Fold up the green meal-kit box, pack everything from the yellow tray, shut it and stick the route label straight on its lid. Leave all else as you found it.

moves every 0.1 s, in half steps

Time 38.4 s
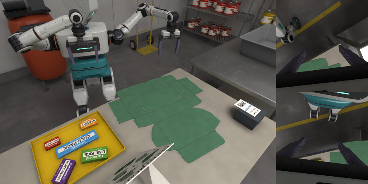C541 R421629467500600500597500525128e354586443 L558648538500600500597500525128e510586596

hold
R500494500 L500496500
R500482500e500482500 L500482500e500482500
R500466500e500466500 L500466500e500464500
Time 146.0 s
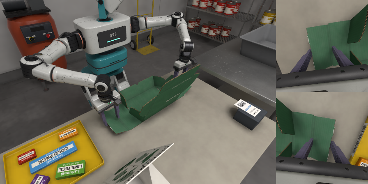C541 R464673392511599510423515438057e388593398 L572673479488599491423484438068e569590554

R483482438551500439485 L566482503451500561473
R493492442547500443500 L558492497453500557500
R499500458541500449500 L542500493457500551500
R500500478525500466500 L522502494471500531500
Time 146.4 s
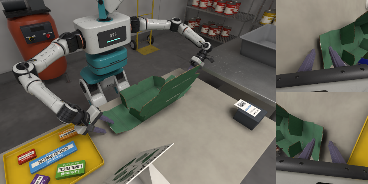C541 R462672380548578540439563452052e374603401 L584672478451577460440436451052e569601561

R502500492 L508500496
R502500500500500498500
R500500502
R500500500500500500494 L500502500500500500495
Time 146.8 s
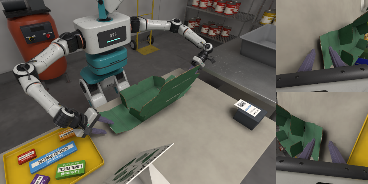C541 R463672380551576541441565452052e374605402 L584672478449576459441434452052e569603560

R506502500506502490500 L502502498492498508500
R514504502514504476491 L506504494480496518491
R518506506514504474500 L498506490478496520500
R518504510512504478494 L488504488480496518494
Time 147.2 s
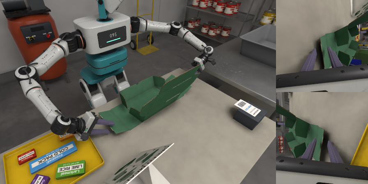C541 R466673381562563546451578460037e374609402 L584673476442563448451422461037e569608559

R520502516508508482500 L480502486484492512500
R522500518502510486493 L478500484488490506493
R522498520496510490500 L478498482492490498500
R522500518492512496487 L476500482494488494487
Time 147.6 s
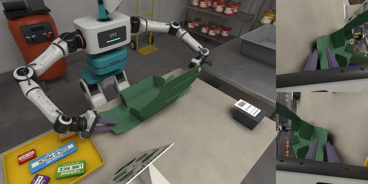C541 R470673385571556543456582464030e370611404 L580673473444556440456418464030e568610565

R524500518490512500500 L476500480496486490500
R524496520488514500497 L476498482498486488497
R518494516486514500500 L480494486498488486500
R514492512488512502500 L484492490498490488500
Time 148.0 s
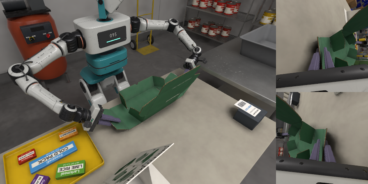C541 R475672389575560528452578461014e364608406 L574672469457560433452422461014e566607574

R508494506492506502500 L494492494498492492500
hold
R500500500
R502500500502500498486 L500500500500502502486
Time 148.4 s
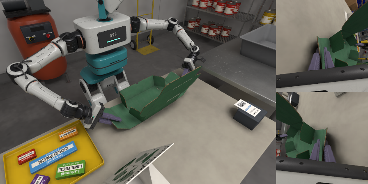C541 R476671389575561525450577460014e363607407 L574671468460561431451423460014e566606577

hold
R500500500500500500500 L498500498500500500500
hold
hold
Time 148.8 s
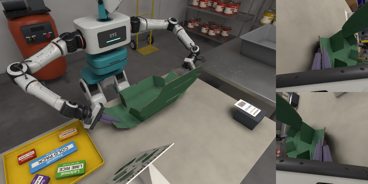C541 R476671389575561525450577460002e363607407 L574671468460561432451423460002e566606576

hold
R506494510484498520500 L490494496516500480500e504472498
R512486514467498541500e528452481 L486486492535502459500
R518478516461498551500 L482478488541502451500
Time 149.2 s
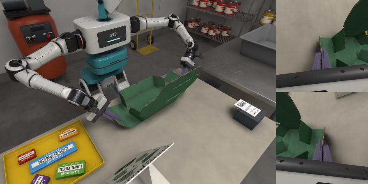C541 R476670390564576516439562451002e365602405 L573670468472576441439439450002e566600576

R520482514457498555500 L480484484543502449500
R520482516457496555500 L478482482545502447500
R522482516459498553500e636440475 L478480482545502449500
R524476518463498549500e646436491 L478476480541502455500
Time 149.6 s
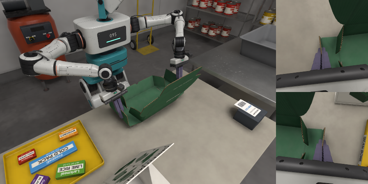C541 R480665393525596484422510438002e389589398 L569665465511596472423490437002e569587557

R526466518465498543500 L476470480535502459500
R526462520473498532500 L474462478525502468500
R528460523484500520500 L472458477516500482500e475458426
R528462523496500506500 L472460477506500494500
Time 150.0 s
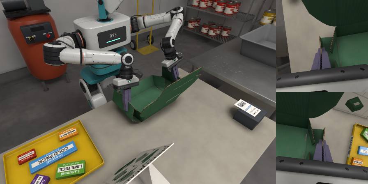C541 R486657397500594465424477439002e415579401 L564657460534594492424522439002e565577535

R526466520502500494500 L474468480496500504500
R526474520510500486500 L474476480488500514500
R526480520516500480500 L474480480484500520500
R526486520516500478500 L476484480484500520500
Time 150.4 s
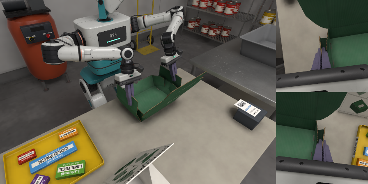C541 R492651402510596473423491437002e414577401 L558651455524596484423509437002e565576536

R526488520514500482500 L474488480486500518500
R524494518510500488500 L476494482490500512500
R520500514506500492500 L482500484494500508500
R512508510502500496500 L488508488
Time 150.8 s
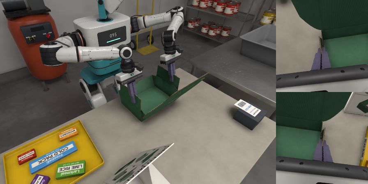C541 R496650406517596479422500437002e412579401 L554650452517596479422500437002e565577537

R506512506500500500500 L494514494500500500500
R504512502 L498518498
hold
hold
R502510500502500500518 L500516498
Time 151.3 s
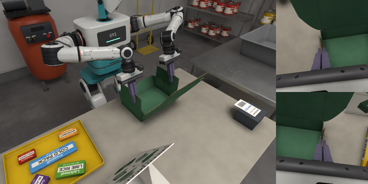C541 R497651407517596478422499437002e413579401 L552650451518596478422500437002e565577536

R498508496502500502540 L498514496
R482502484502500502540
R467490469502500500540
R465468471502500500540
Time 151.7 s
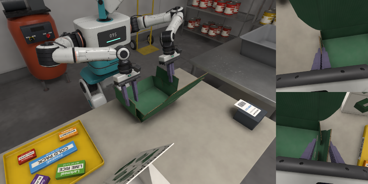C541 R493650403517596478422499437046e409580400 L552650451518596478422500437002e565577536

R472454481504494504540
R482448504504470514540
R488450524504440522532
R497470536506416526500
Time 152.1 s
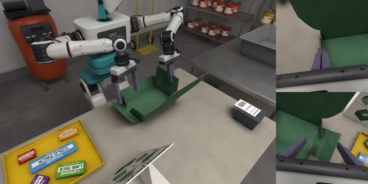C541 R488638405512598486447494415118e406576401 L552650451518596478422500437002e565577536

R501496536508400526508e532496505
R501524528508392524500
R500542518508390518500
R498562510508388514500
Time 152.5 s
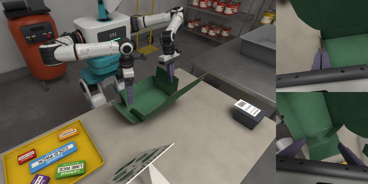C541 R488643411503600496518496402126e412579401 L552650451518596478422500437002e565577536

R500568502506396508500
R502544498504436504500
R500514498
R500502500500498500500
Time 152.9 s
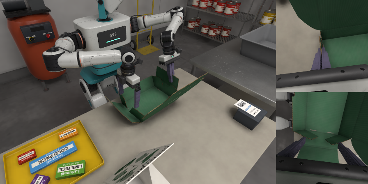C541 R488652411499600500563500423126e414585399 L552650451518596478422500437002e565577536

hold
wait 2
R502502498
R502502496
hold
